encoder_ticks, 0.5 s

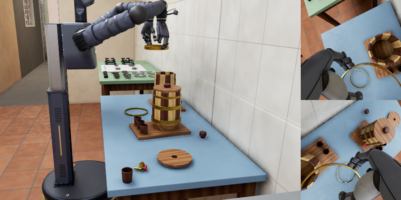R joints 116 27 -94 84 110 -102 133, 531 -89 443, -14 54 -83, 21 -81 -55, 57, tips 15 11 124, 23 82 125, 6 83 125, -10 40 66, -21 39 60. L joints 127 18 -106 87 124 -93 169, 500 21 445, 14 -52 -84, 23 -81 54, 56, tips 15 -11 124, 24 -82 125, 6 -83 125, -10 -40 66, -21 -39 60. Torso joints 732. Base. Camera 117 -1744 559, 20 94 -27, 98 -20 2
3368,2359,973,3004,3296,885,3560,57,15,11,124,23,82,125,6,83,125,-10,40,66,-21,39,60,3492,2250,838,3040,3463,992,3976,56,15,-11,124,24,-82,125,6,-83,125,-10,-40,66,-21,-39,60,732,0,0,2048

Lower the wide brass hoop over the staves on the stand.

3362,2378,975,3021,3296,892,3553,42,15,11,124,23,75,125,7,69,123,-10,40,66,-21,39,59,3481,2229,845,3031,3462,1012,3988,41,15,-11,124,23,-74,125,6,-72,124,-10,-41,66,-21,-39,60,733,0,0,2048
